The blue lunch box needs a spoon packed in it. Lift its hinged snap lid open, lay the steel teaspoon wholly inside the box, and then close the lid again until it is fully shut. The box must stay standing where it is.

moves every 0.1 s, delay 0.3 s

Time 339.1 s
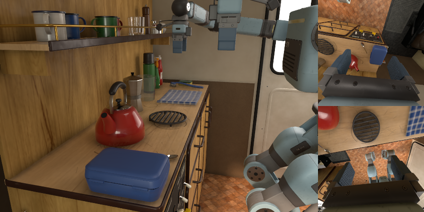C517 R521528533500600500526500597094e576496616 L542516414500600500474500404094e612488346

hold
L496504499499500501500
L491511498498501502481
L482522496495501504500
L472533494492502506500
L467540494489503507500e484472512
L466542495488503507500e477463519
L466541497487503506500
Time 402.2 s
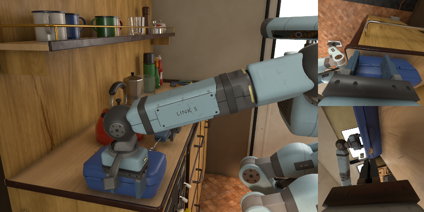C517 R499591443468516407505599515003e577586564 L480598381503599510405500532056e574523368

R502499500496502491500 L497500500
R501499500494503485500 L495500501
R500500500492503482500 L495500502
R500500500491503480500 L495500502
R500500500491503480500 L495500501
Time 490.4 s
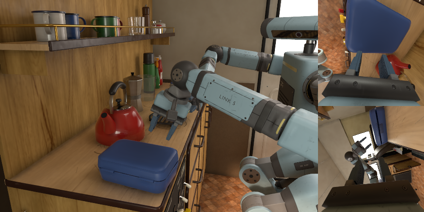C517 R525574482457510410512599506040e575538614 L496577419474596508408473529044e580561358

L493510502497502494500
L498506500
hold
hold
hold
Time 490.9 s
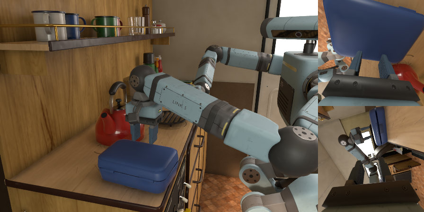C517 R525574482457510410512599506040e575538614 L487583422500600500407500538044e567564368

hold
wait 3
L501504499
L501509499
L500511500
L500510500
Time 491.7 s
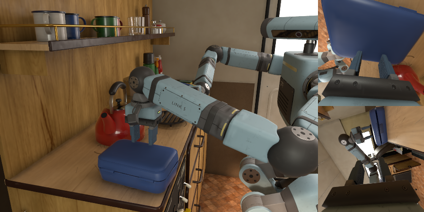C517 R525574482457510410512599506040e575538614 L487584422500600500407500537044e568565368

L500509500
L500510500
L499512500
L499512499
L499513499
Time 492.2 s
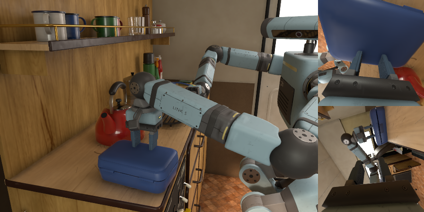C517 R525574482457510410512599505040e575538614 L487588422500600501407500537044e568566367

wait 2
L499509499
L500505500
L502498502
L504491507500500500540
L507488516500500500540
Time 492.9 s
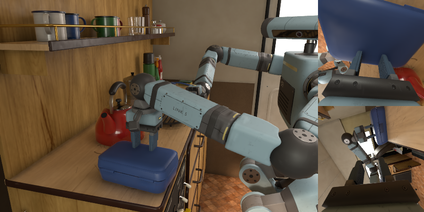C517 R525574482457510410512599505040e575538614 L487588422500600500407500537044e568566368

L510492524501500500540
L510499525501501500529
L509505523500501500500
L507514516e498502502
L504522509
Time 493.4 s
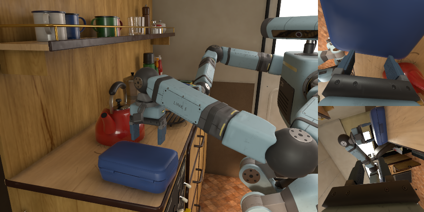C517 R525574482457510410512599506040e575538614 L491585430500600501407500538084e566566370

L501526502
L500526500
L499520500
L500513500
L500506500
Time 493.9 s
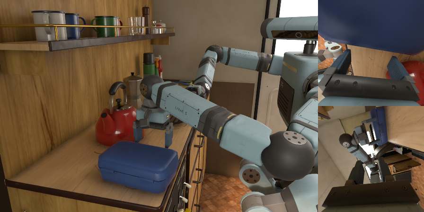C517 R525574482457510410512599506040e575538614 L493595436500600500408500538094e566569370

hold
hold
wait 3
L499500501
hold
L500500500
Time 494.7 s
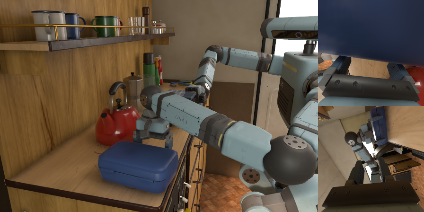C517 R525574482457510410512599506040e575538614 L493600436500600501408500538094e567570370

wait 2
L499500498
L498500496
L497500494
L496500492
L495500491500499500500
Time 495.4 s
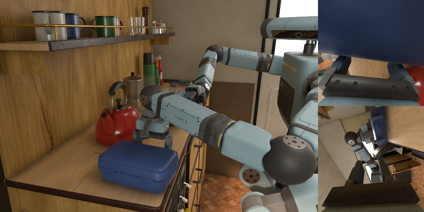C517 R525574482457510410512599506040e575538614 L493600435500600501408500538094e567570369

L494500492500498500500
L493501492500497500500
L493501492500497500500
L493500492500497500500
L493500492500497500500
